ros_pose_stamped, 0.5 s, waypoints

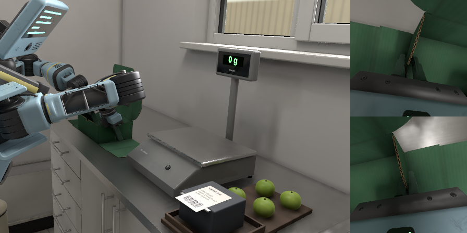R 520 -103 18, 38 -4 -93, -11 -99 0, 3. L 543 128 24, 40 -6 -91, -14 -99 0, 20. Base. Camera -225 -1211 464, 67 70 -25, 73 -68 5
right_pose: {position: {x: 0.5201, y: -0.1033, z: 0.0179}, orientation: {x: 0.980, y: -0.057, z: 0.193, w: 0.011}}
right_gripper: {position: 0.0026}
left_pose: {position: {x: 0.5426, y: 0.1279, z: 0.0237}, orientation: {x: 0.976, y: -0.067, z: 0.208, w: 0.016}}
left_gripper: {position: 0.0197}
base: {forward: 0.0000, left: 0.0000, turn_left: 0.000}

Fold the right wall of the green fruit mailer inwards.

right_pose: {position: {x: 0.5211, y: -0.1065, z: 0.0008}, orientation: {x: 0.978, y: -0.056, z: 0.202, w: 0.017}}
right_gripper: {position: 0.0000}
left_pose: {position: {x: 0.5440, y: 0.1274, z: 0.0232}, orientation: {x: 0.976, y: -0.067, z: 0.206, w: 0.015}}
left_gripper: {position: 0.0000}
